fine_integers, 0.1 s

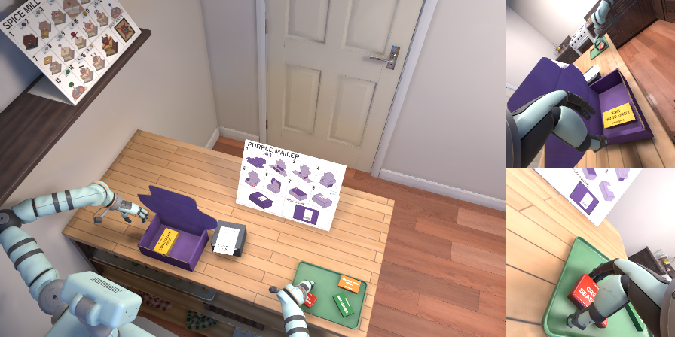R 517 -393 908, -1 0 -100, 97 -25 0, 68, tips 13 -1 104, 18 79 105, 3 80 106. L 438 264 1078, 0 0 -100, -53 85 0, 40, tips 12 -13 104, 18 -65 105, 4 -66 105. Base. Camera -77 -545 2446, 54 30 -79, 46 -89 -3
51723,-39328,90798,-24882,-19172,101,6833,1306,-134,10437,1791,7950,10532,346,7969,10564,43836,26405,107832,8603,-30208,-18,3990,1232,-1313,10448,1818,-6545,10542,362,-6581,10509,0,0,0

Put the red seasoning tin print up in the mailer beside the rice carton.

51723,-39305,90771,-24852,-19205,62,6505,1306,166,10437,1791,7650,10532,346,7769,10564,43841,26415,107831,8604,-30206,-15,4007,1244,-1300,10449,1858,-6540,10491,359,-6588,10505,4,14,-1
